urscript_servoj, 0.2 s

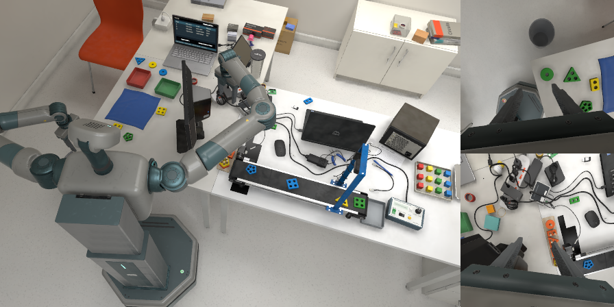R joints 110 56 -106 90 -80 90 -107, 632 -424 276, 1 -2 -100, -65 -76 1, 78. L joints 81 69 -94 137 -101 84 -44, 409 330 118, 0 -1 -100, 93 -37 1, 78. Torso joints 672. Base. Camera -515 -443 1627, 51 0 -86, 4 -100 3
servoj([1.9114, 0.9691, -1.8486, 1.5696, -1.4005, 1.5790, -1.8659]) # right
rq_move(99) # right
servoj([1.4206, 1.2128, -1.6351, 2.3836, -1.7591, 1.4585, -0.7653]) # left
rq_move(100) # left
set_torso([0.672])
set_base([0.000, 0.000, 0.0000])

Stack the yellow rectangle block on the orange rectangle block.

servoj([1.9719, 0.8818, -1.8138, 1.5187, -1.3386, 1.6589, -1.8774]) # right
servoj([1.4218, 1.2119, -1.6348, 2.3840, -1.7592, 1.4614, -0.7629]) # left
